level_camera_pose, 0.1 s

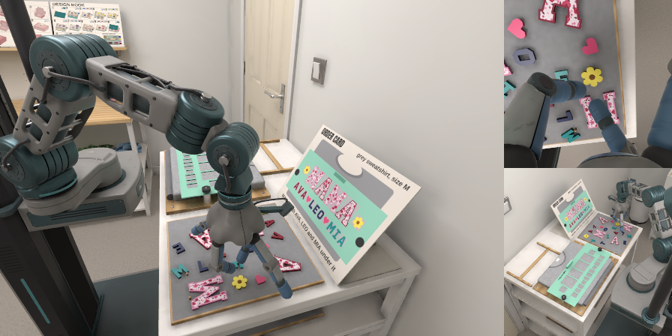R -24 437 378, 0 100 0, -63 0 -78, 12, tips 0 -16 156, 122 0 140, 0 14 155, -123 0 139. Base. Camera 507, 1 49 87, 100 -2 0
R494609345500600500437500422012t500500500i500500500m500500500r500500500 B500500500

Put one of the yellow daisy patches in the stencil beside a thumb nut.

R495613344500600500437500422013t500496502i502500498m500505503r499500499
